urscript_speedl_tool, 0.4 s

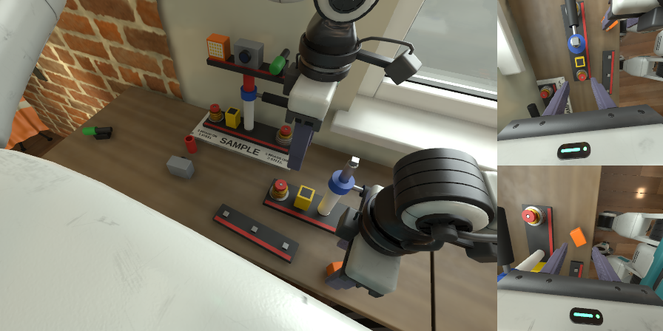R 164 433 98, 0 100 0, -49 0 -87, 62. L 97 328 273, 1 100 0, -42 0 -91, 54. Base. Head 28 54. Camera 514, 0 81 59, 100 0 0

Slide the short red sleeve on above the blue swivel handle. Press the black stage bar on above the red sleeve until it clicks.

speedl(in_tool([-0.175, 0.005, -0.002, 0.00, 0.00, 0.00]), a=5) # right
rq_move(132) # right
speedl(in_tool([-0.291, -0.035, 0.057, 0.00, 0.01, 0.04]), a=5) # left
rq_move(165) # left
set_base([0.000, 0.000, 0.000])
set_head([0.00, 0.00])
